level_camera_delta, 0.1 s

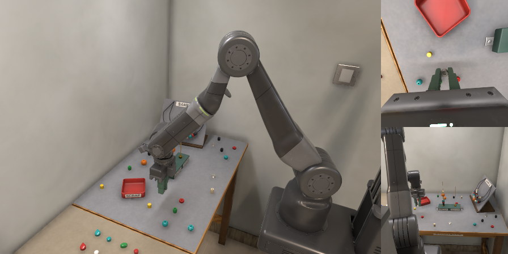R -66 678 789, 0 100 -1, 40 1 92, 16. Base. Camera 748, 3 47 88, 100 -5 0

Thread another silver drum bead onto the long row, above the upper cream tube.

R501459531500500500496 B500500500
